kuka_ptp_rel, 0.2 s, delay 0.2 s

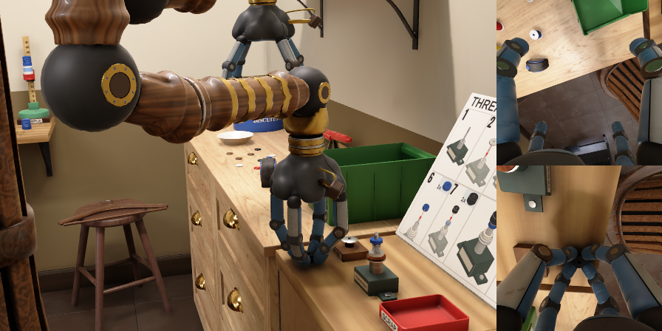R joints -17 -13 4 100 1 -87 -104, 431 -174 19, 0 0 -100, -44 90 0, 18, tips 0 -19 179, 19 0 178, 0 19 179, -19 0 179. L joints -73 41 88 107 -43 -104 63, 586 131 259, 0 0 -100, 0 -100 0, 195, tips 0 110 179, 110 0 179, 0 -110 179, -110 0 179. Torso joints 631. Camera -255 -940 444, 57 78 -25, 80 -60 -4

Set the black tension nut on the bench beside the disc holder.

R: GRIP(19.2)
R: SET_thumb({thumb_x 0.0, thumb_y -7.7, thumb_z 3.6})
R: SET_index({index_x 8.2, index_y -0.4, index_z 3.6})
R: SET_middle({middle_x 1.5, middle_y 10.2, middle_z 4.2})
R: SET_ring({ring_x -9.6, ring_y 0.6, ring_z 4.1})
